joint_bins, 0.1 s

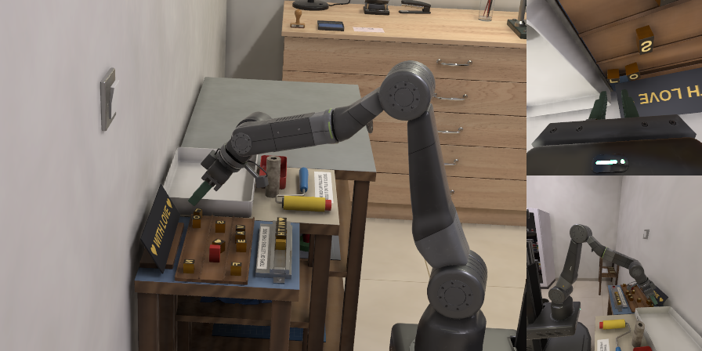R joints 15 27 80 3 36 -5, 638 -212 865, 59 -12 -80, 20 98 0, 26. Torso joints 214. Base. Camera 453 1638 1711, 2 -92 -39, -100 -4 4

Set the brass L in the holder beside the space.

128 129 130 128 125 128 60 128 128 128 128
